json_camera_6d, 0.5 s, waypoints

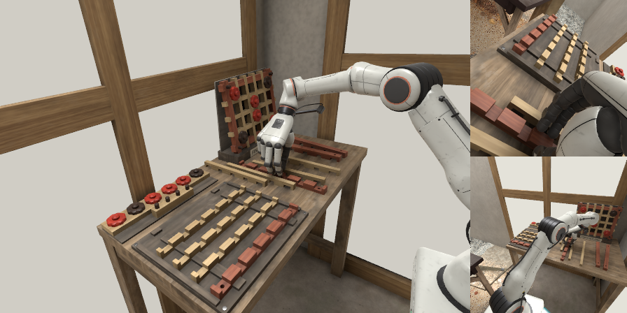R 164 43 991, 6 90 44, -61 38 -69, 21, tips 21 45 177, 33 87 178, 9 88 178, -14 57 94, -31 56 85. Base. Camera 524, -6 -90 -44
{"arm": {"position": [0.164, 0.043, 0.991], "rotation": [0.788, 0.227, -0.573, -0.613, 0.379, -0.693], "gripper": 0.021, "thumb": [0.021, 0.045, 0.177], "index": [0.033, 0.087, 0.178], "middle": [0.009, 0.088, 0.178], "ring": [-0.014, 0.057, 0.094], "little": [-0.031, 0.056, 0.085]}, "base": [0.000, 0.000, 0.000]}

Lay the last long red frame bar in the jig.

{"arm": {"position": [0.179, 0.046, 1.010], "rotation": [0.787, 0.227, -0.573, -0.614, 0.380, -0.692], "gripper": 0.029, "thumb": [0.022, 0.040, 0.177], "index": [0.033, 0.093, 0.178], "middle": [0.009, 0.091, 0.177], "ring": [-0.014, 0.057, 0.094], "little": [-0.030, 0.056, 0.085]}, "base": [0.000, 0.000, 0.000]}
